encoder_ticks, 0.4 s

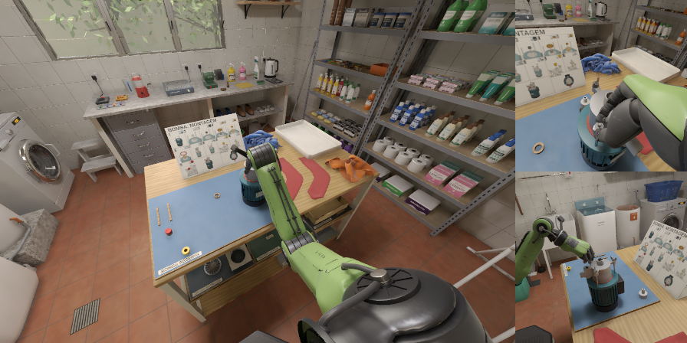R joints 31 13 106 -93 55, 627 -244 254, 34 30 -89, 66 -75 0, 1, tips 11 36 123, 17 58 125, 7 45 63, -10 42 56. Torso joints 785. Base. Head -27 42. Camera 125 -37 727, 66 -34 -67, -45 -89 0
2396,2191,3251,984,2678,1,11,36,123,17,58,125,7,45,63,-10,42,56,785,0,0,2048,1741,2524

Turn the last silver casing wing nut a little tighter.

2338,2205,3297,1057,2806,0,21,52,118,19,41,118,7,45,63,-10,43,56,785,0,0,2048,1740,2524
